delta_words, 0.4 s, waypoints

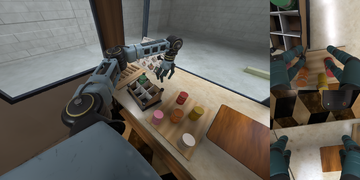R 426 229 -185, 0 100 0, -57 0 82, 112, tips 19 -66 131, 19 66 131, -19 66 131, -19 -66 131. L 198 380 497, 0 100 0, 85 0 53, 49, tips 18 33 131, 19 -32 131, -19 -33 131, -19 33 131. Base. Head 55 45. Camera 562, 0 71 71, 100 0 0

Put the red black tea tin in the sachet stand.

R right 0 tipaway 0 L right 140 down 54 near 76 ccw 1 open 1t500501500i500500500m500500500r500500500 B500500500
